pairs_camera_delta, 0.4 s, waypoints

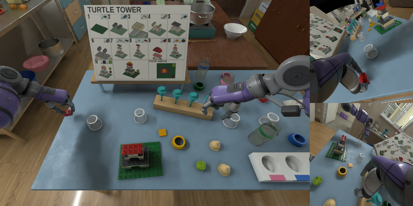R 200 38 461, 0 61 79, -94 -27 21, 26, tips 16 19 124, 15 75 125, 7 43 74, -10 40 66. L -387 35 612, -1 61 79, -97 20 -17, 16, tips 15 -24 124, 15 -65 125, 7 -45 63, -10 -42 56. Base. Head 0 52. Camera 1315, 0 -61 -79

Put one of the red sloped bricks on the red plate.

R: position x=+0 y=+0 z=+0 grip=+1 thumb thumb_x=+0 thumb_y=+0 thumb_z=+0 index index_x=+0 index_y=+0 index_z=+0 middle middle_x=+0 middle_y=+0 middle_z=+0 ring ring_x=+0 ring_y=+0 ring_z=-1 | L: position x=+40 y=-25 z=-80 rotation rx=+0.0 ry=-16.6 rz=-21.4 grip=-15 thumb thumb_x=+2 thumb_y=-20 thumb_z=-5 index index_x=+3 index_y=+19 index_z=-6 middle middle_x=+0 middle_y=+0 middle_z=+0 ring ring_x=+0 ring_y=+0 ring_z=+0 | base forward=+0 left=+0 turn_left=+0.0 | head pan=-0.1 tilt=-0.2
